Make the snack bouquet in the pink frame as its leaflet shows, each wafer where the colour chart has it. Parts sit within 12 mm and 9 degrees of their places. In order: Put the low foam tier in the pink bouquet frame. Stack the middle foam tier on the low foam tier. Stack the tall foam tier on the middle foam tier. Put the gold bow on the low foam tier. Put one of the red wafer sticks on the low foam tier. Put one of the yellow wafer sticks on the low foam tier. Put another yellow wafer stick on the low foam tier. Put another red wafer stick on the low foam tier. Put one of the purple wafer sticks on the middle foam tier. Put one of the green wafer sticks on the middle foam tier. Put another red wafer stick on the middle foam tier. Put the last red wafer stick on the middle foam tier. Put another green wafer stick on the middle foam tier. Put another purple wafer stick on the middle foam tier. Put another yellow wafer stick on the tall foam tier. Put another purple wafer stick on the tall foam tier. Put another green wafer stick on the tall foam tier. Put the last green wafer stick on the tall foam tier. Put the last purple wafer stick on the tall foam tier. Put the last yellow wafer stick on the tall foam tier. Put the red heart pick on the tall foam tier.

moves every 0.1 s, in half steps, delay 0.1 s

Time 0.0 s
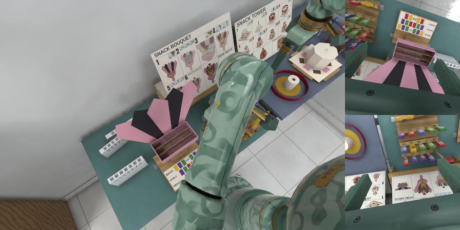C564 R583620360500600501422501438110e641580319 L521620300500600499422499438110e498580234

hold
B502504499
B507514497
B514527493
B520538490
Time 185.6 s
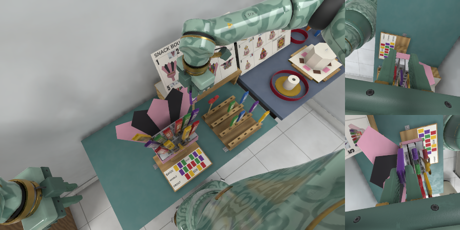C564 R502625331499600501558501419011e577567347 L429618257514598512443499582022e416566179

R416494439506500492500
R413504437506500492500
R414508439506500492500
R416508441506500492500
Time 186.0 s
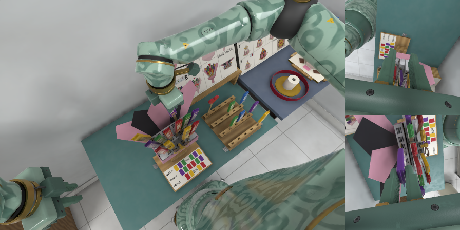C564 R483625317505600505558501419011e552564339 L429619257514598512443499582022e416566179

R421506443506500494500
R434506452507500496500
R451506465505500496500
R473504481
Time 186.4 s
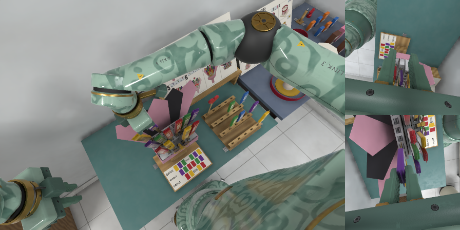C564 R467626305511599510558502419011e532564323 L429619257514598512443499582022e416566179

hold
hold
R501498504
hold
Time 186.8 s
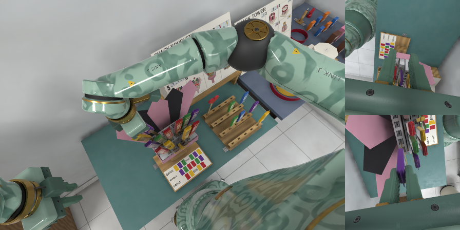C564 R465626304512599510558502419011e528564319 L429619257514598512443499582022e416566179

R500500500
R503508501500498500500
R503516503
R504520505
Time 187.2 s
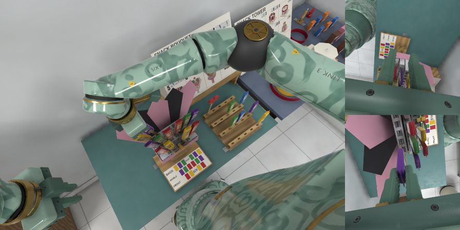C564 R465627304512599510559502419011e528565319 L429619257514598512443499582022e416566179

R506524505
R508530504
R508534504
R508532504
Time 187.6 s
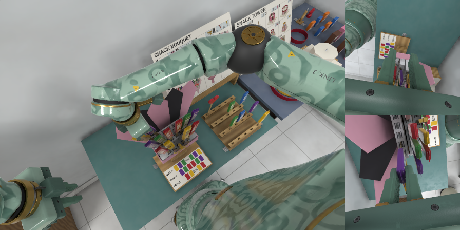C564 R466633305512599510559502419011e529568320 L429619257514598512443499582022e416566179

R508526504
R503514503502500499500
hold
hold
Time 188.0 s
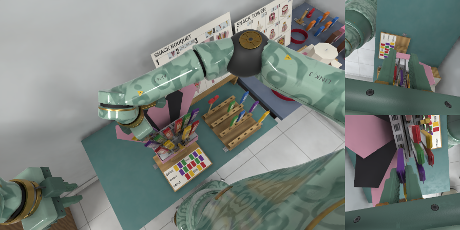C564 R467638306512599511559502419011e529571321 L429619257514598512443499582022e416566179

R502500499
R502500499
hold
R500498500500500500511
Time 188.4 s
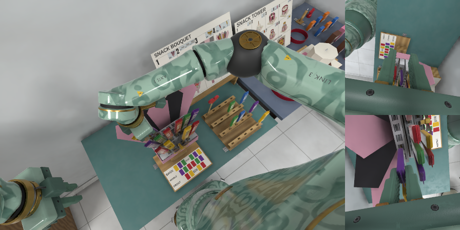C564 R467639306512599511559502419011e529571320 L429619257514598512443499582022e416566179

hold
hold
hold
hold
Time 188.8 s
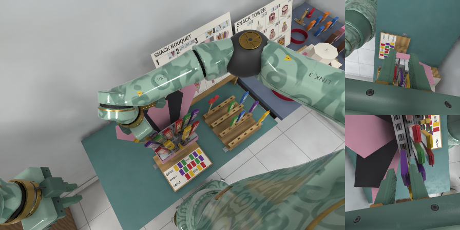C564 R467638306512599511559502419022e529571320 L429619257514598512443499582022e416566179

hold
R499470496
R503444497
R534450514498500501500
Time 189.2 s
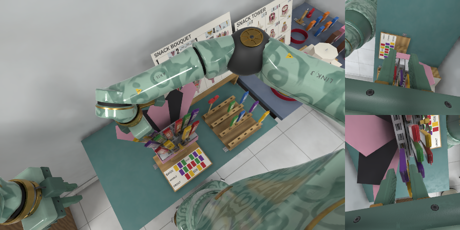C564 R467634306512599511559502419022e529570320 L429619257514598512443499582022e416566179

R570470535497500503500
R590490547497500503500
R596502551496500501512
R596504551496500501500
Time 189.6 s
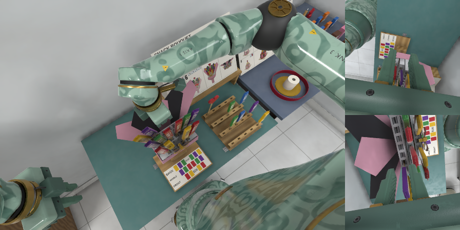C564 R482629314509599509559502419022e541565332 L429619257514598512443499582022e416566179

R597506549497500503500
R597508549
R599512548498500501500
R598524545496502501500
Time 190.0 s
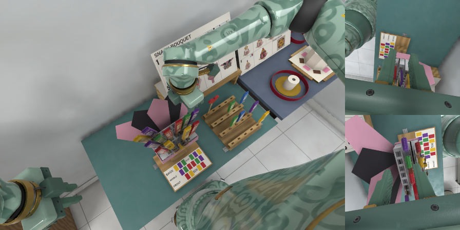C564 R502630325507599508559502419034e563565344 L429619257514598512443499582022e416566179

R594538538496502501500
R587554529497500503500
R582566520497500503500
R576578514
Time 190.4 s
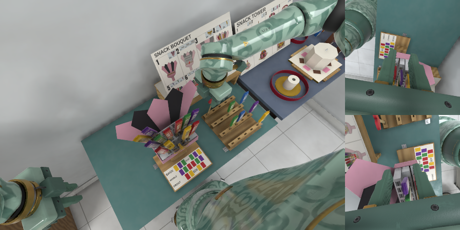C564 R522640333504600505559501419034e586570348 L429619257514598512443499582022e416566179

R568584508499500503500
R561586506497500503500
R562586503497500503500
R563588505
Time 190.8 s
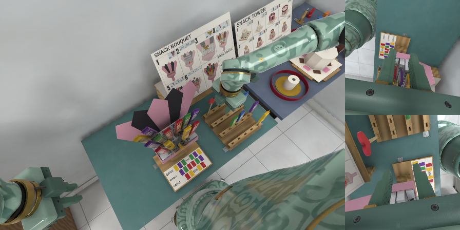C564 R535656335503600503559501419034e601579347 L429619257514598512443499582022e416566179

R563586505499502503500
R561584508497502505500
R559578515e540522481
R553562521
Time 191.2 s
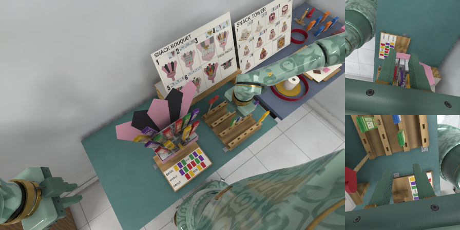C564 R550678337500600501558501418034e613588343 L429619257514598512443499582022e416566179

R543546522
R525524513
hold
hold
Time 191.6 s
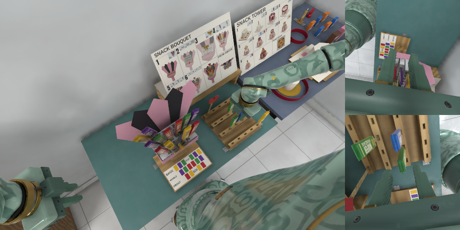C564 R557686340499600501558501419034e618590340 L429619257514598512443499582022e416566179

hold
R500500500
hold
R498508501500500500497
R496520499500500500496
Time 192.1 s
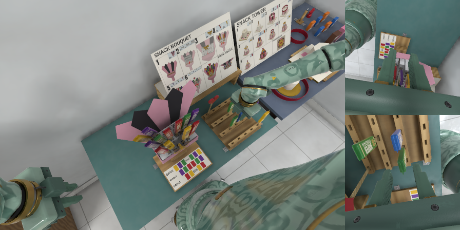C564 R557686340500600501558501418034e618590340 L429619257514598512443499582022e416566179

R497530499
R499538498501500502497
R499534498
R503526495500500500497
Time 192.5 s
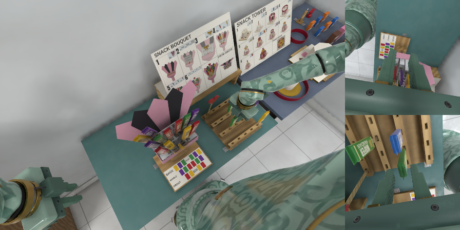C564 R557691340499600501558501418027e615594340 L429619257514598512443499582022e416566179

R504516492
R503508495500500500497
hold
R500498500500500500497
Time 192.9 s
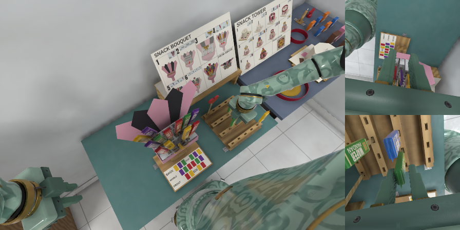C564 R557697339499600501558501418021e614596339 L429619257514598512443499582022e416566179

hold
R500498500500500500497
hold
R500500500500500500497
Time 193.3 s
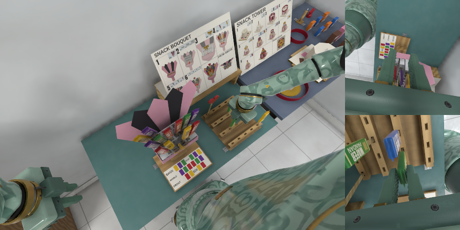C564 R557697339499600501558501419015e614596340 L429619257514598512443499582022e416566179

hold
R502500499500500500497
hold
hold
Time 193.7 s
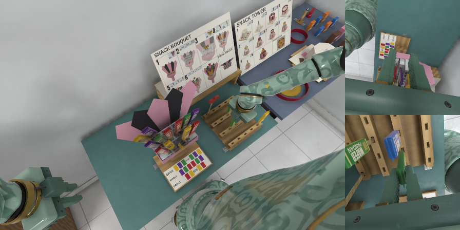C564 R557697339499600501558501419011e614596339 L429619257514598512443499582022e416566179

R499498498500500500496
R499498498500500500509
hold
R500500500
hold
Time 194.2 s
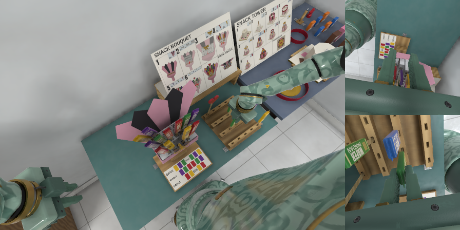C564 R557697339499600501558501419011e614596340 L429619257514598512443499582022e416566179

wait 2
R500472500
R498442501501500502500e516468505
R485420499e514454510
R470410497
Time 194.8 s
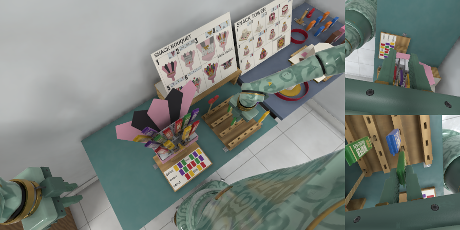C564 R557692339499600501558501419012e616593340 L429619257514598512443499582022e416566179

R453408496499500498500
R438412497501500497500
R432414496
R432416496
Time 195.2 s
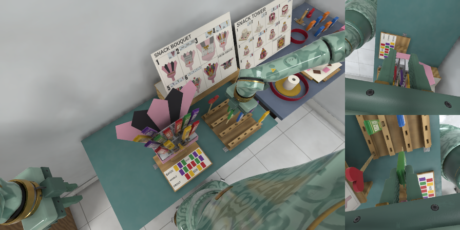C564 R547671339499600502558502418012e613585343 L429619257514598512443499582022e416566179

R432414496499498498500
R434414496e438456517
R434414496e437454514
R434414496502500499500
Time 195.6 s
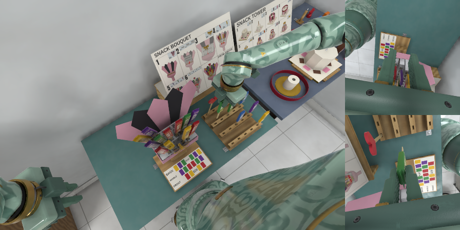C564 R533652338500600502559502419012e602577347 L429619257514598512443499582022e416566179

R434414496
R434416496501500497500
R427422487
R419436477501500497500
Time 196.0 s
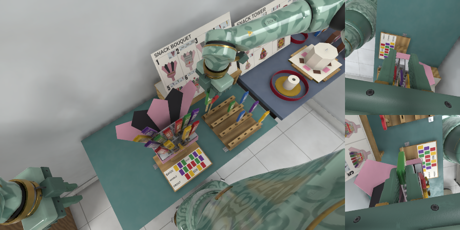C564 R520635337501600503559502419012e588568349 L429619257514598512443499582022e416566179

R415458464503500497500
R413480450503500497500
R412496442503500497500
R414504439503500497500
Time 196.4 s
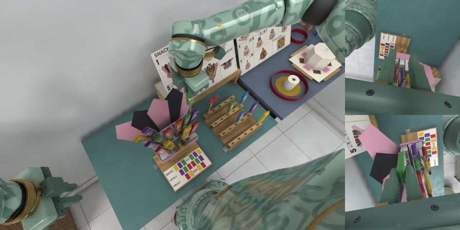C564 R502624331504600505558501419012e567562345 L429619257514598512443499582022e416566179

R416508439503500497500
R421508441503500497500
R432506452504500499500
R449506466504498499500
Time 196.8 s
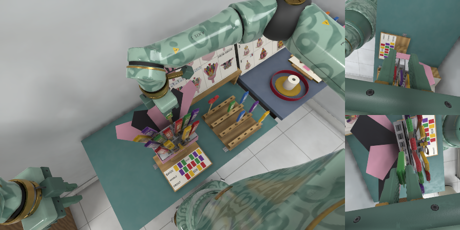C564 R481624316508599507558501419012e545562334 L429619257514598512443499582022e416566179

R475504481
hold
hold
R501500502
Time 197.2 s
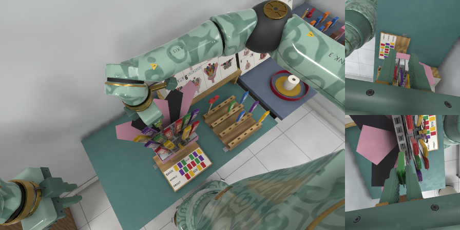C564 R474625310509599509559502419012e538563329 L429619257514598512443499582022e416566179

hold
hold
R502508499500502500500
R504518499
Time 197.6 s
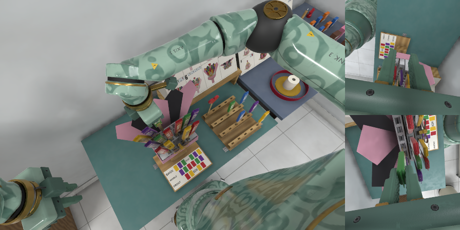C564 R474625311509599509559502419012e538563329 L429619257514598512443499582022e416566179

R503524501
R503526503
R505532503
R504536501
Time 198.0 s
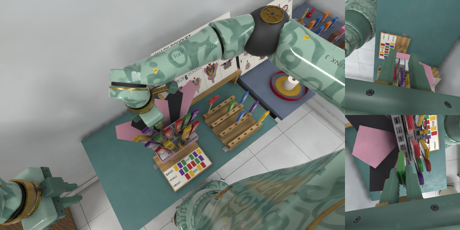C564 R474630311509599508558502419012e538566329 L429619257514598512443499582022e416566179

R503532503
R503526501
R503516501
hold
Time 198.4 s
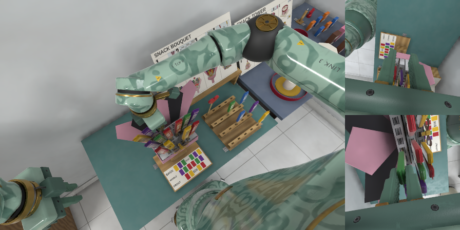C564 R475637311509599508558502419012e538570329 L429619257514598512443499582022e416566179

hold
hold
R502498499500500500510
hold
hold
